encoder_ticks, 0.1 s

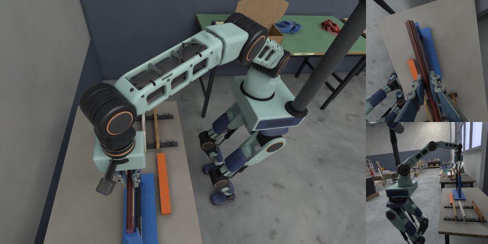R joints -37 54 -7 44 4 84 125, 576 362 316, 0 -3 -100, 100 -4 0, 13. Torso joints 366. Base. Camera 519 610 838, -17 -63 -76, -98 18 7
1628,2657,1970,2552,2093,2998,3465,13,366,0,0,2048

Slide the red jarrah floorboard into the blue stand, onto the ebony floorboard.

1635,2644,1976,2588,2102,2965,3458,0,366,0,0,2048
